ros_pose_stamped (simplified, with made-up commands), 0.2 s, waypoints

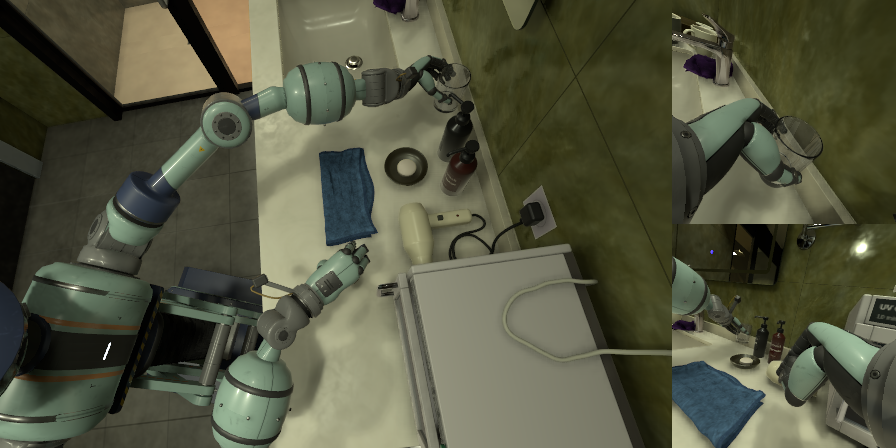R 552 300 116, 15 67 -73, 70 45 56, 0, tips 21 44 80, 17 48 124, 6 44 75, -10 40 66. L 704 748 89, 83 2 -55, 4 -100 1, 63, tips 15 -5 125, 21 -83 125, 4 -83 125, -13 -79 121. Camera 626 138 774, -17 29 -94, 97 21 -11
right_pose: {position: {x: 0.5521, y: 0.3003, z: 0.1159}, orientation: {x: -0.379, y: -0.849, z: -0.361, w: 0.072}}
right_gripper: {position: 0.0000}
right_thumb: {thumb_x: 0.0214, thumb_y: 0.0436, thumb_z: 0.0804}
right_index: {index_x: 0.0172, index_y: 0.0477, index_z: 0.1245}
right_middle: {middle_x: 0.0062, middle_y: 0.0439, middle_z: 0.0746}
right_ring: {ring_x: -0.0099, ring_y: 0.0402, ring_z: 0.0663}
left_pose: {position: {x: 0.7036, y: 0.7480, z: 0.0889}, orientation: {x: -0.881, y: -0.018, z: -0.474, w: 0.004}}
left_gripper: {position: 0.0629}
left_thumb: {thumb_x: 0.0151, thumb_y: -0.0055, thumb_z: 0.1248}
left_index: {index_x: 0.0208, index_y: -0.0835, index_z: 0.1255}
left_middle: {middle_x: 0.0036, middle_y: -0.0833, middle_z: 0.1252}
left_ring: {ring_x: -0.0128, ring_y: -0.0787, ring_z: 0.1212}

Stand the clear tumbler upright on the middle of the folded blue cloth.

right_pose: {position: {x: 0.5520, y: 0.3001, z: 0.1158}, orientation: {x: -0.379, y: -0.849, z: -0.361, w: 0.071}}
right_thumb: {thumb_x: 0.0214, thumb_y: 0.0437, thumb_z: 0.0803}
right_index: {index_x: 0.0167, index_y: 0.0476, index_z: 0.1248}
right_middle: {middle_x: 0.0062, middle_y: 0.0439, middle_z: 0.0745}
right_ring: {ring_x: -0.0098, ring_y: 0.0399, ring_z: 0.0667}
left_pose: {position: {x: 0.7035, y: 0.7479, z: 0.0999}, orientation: {x: -0.880, y: -0.018, z: -0.474, w: 0.003}}
left_gripper: {position: 0.0481}
left_thumb: {thumb_x: 0.0161, thumb_y: -0.0287, thumb_z: 0.1229}
left_index: {index_x: 0.0202, index_y: -0.0701, index_z: 0.1244}
left_middle: {middle_x: 0.0040, middle_y: -0.0752, middle_z: 0.1241}
left_ring: {ring_x: -0.0126, ring_y: -0.0759, ring_z: 0.1208}
